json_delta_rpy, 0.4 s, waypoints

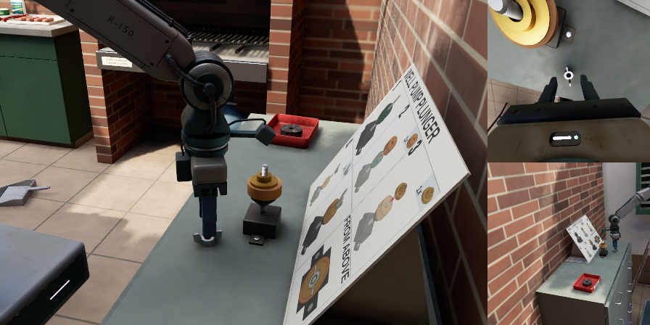R 431 197 47, 0 0 -100, 46 -89 0, 46. Camera 656 -344 432, -27 86 -44, 95 30 2

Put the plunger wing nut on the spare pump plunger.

{"arm": {"position": {"x": 0.8, "y": 0.8, "z": -34.0}, "grip": 0.41}}
